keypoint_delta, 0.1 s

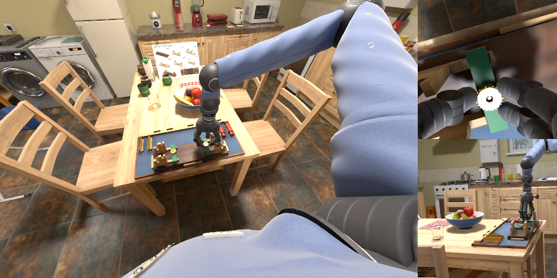R -14 581 470, -7 100 0, -99 -7 8, 21, tips 0 -22 175, 15 19 176, -15 23 177. Base. Camera 670, 0 76 65, 100 0 0

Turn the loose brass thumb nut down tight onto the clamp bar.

R500500501495500500504500498t500501500i500499500m500499500 B500500500
